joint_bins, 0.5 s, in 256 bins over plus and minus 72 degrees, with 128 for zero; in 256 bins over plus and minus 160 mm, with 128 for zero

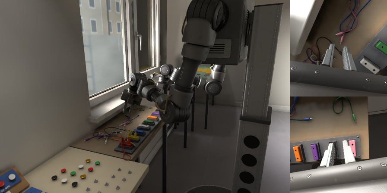R joints 7 2 -20 108 15 -97 -9, 489 -158 847, 30 7 -95, 26 -97 1, 22. L joints 10 6 -25 105 5 -90 -41, 517 153 845, 40 -1 -91, -81 -47 -35, 22. Torso joints 830. Base. Camera -154 1007 1235, 52 -81 -27, -85 -53 -2

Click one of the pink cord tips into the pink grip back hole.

128 128 128 128 128 128 128 51 140 116 139 98 124 115 118 50 128 128 128 128
